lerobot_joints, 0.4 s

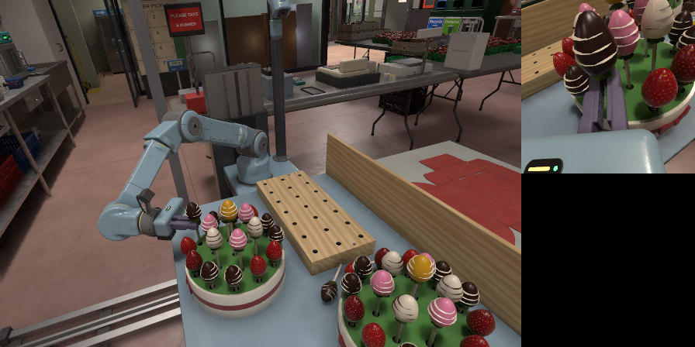R joints 52 55 10 65 31 125 15, 599 -313 134, 49 87 0, 87 -49 1, 5. Torso joints 351. Base. Camera 1153 -314 556, -83 26 -50, 34 94 -7
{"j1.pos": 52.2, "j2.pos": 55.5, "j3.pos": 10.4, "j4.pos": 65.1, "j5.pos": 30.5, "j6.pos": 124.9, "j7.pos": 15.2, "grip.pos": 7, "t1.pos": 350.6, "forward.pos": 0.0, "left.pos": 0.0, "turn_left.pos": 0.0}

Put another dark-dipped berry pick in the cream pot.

{"j1.pos": 52.1, "j2.pos": 56.2, "j3.pos": 10.1, "j4.pos": 65.1, "j5.pos": 30.2, "j6.pos": 124.6, "j7.pos": 15.3, "grip.pos": 8, "t1.pos": 350.6, "forward.pos": 0.0, "left.pos": -0.1, "turn_left.pos": 0.0}
